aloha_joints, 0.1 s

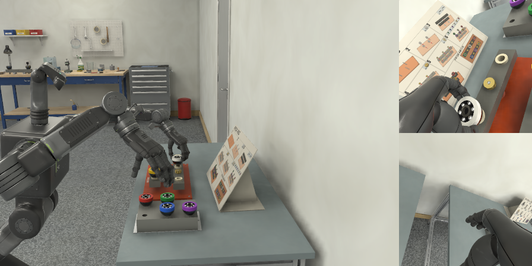R joints 134 71 -97 101 -103 96 -128, 474 -431 321, 0 0 -100, 88 -47 0, 96, tips 15 -12 123, 21 106 124, 4 106 125, -13 107 122, -28 104 102. L joints 100 63 -92 94 94 -54 -4, 556 297 124, 0 1 -100, -82 57 0, 48, tips 15 -14 124, 24 -77 125, 6 -78 126, -10 -43 56, -22 -42 51. Torso joints 226. Base. Camera 535 -1391 706, 7 96 -26, 100 -8 -1
[1.743, 1.098, -1.607, 1.638, 1.642, -0.948, -0.076, 0.50, 0.015, -0.014, 0.124, 0.024, -0.077, 0.125, 0.006, -0.078, 0.126, -0.010, -0.043, 0.056, -0.022, -0.042, 0.051, 2.342, 1.243, -1.686, 1.760, -1.800, 1.669, -2.228, 1.00, 0.015, -0.012, 0.123, 0.021, 0.106, 0.124, 0.004, 0.106, 0.125, -0.013, 0.107, 0.122, -0.028, 0.104, 0.102, 0.226, 0.000, 0.000, 0.000]

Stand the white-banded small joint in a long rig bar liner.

[1.734, 1.099, -1.608, 1.638, 1.638, -0.939, -0.077, 0.35, 0.016, -0.040, 0.119, 0.022, -0.064, 0.123, 0.006, -0.064, 0.122, -0.010, -0.043, 0.056, -0.021, -0.041, 0.051, 2.342, 1.243, -1.686, 1.761, -1.800, 1.669, -2.228, 1.00, 0.015, -0.012, 0.123, 0.021, 0.106, 0.124, 0.004, 0.106, 0.125, -0.013, 0.107, 0.122, -0.028, 0.104, 0.102, 0.227, 0.000, 0.000, 0.000]
